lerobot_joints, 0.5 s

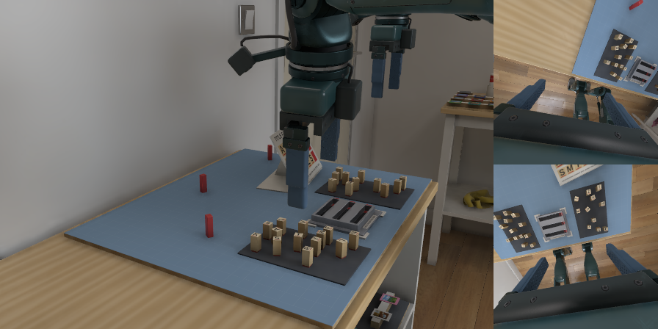R joints 114 31 -92 103 -67 96 -107, 407 -92 1072, 0 0 -100, 0 -100 0, 110. L joints 1 111 7 115 119 -82 32, 359 371 1038, 6 -16 -99, 10 -98 16, 110. Torso joints 355. Base. Camera 152 860 1222, 50 -81 -31, -85 -52 -1
{"right_j1.pos": 114.2, "right_j2.pos": 30.9, "right_j3.pos": -91.8, "right_j4.pos": 103.2, "right_j5.pos": -67.3, "right_j6.pos": 95.6, "right_j7.pos": -106.9, "right_grip.pos": 100, "left_j1.pos": 1.2, "left_j2.pos": 110.6, "left_j3.pos": 7.4, "left_j4.pos": 115.0, "left_j5.pos": 118.9, "left_j6.pos": -81.6, "left_j7.pos": 31.7, "left_grip.pos": 100, "t1.pos": 354.9, "forward.pos": 0.0, "left.pos": 0.0, "turn_left.pos": 0.0}

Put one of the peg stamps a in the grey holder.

{"right_j1.pos": 114.4, "right_j2.pos": 30.9, "right_j3.pos": -91.7, "right_j4.pos": 103.1, "right_j5.pos": -67.2, "right_j6.pos": 95.7, "right_j7.pos": -107.0, "right_grip.pos": 100, "left_j1.pos": 21.6, "left_j2.pos": 99.9, "left_j3.pos": -13.8, "left_j4.pos": 111.1, "left_j5.pos": 118.9, "left_j6.pos": -82.6, "left_j7.pos": 22.3, "left_grip.pos": 100, "t1.pos": 353.4, "forward.pos": 0.0, "left.pos": -0.1, "turn_left.pos": 0.0}
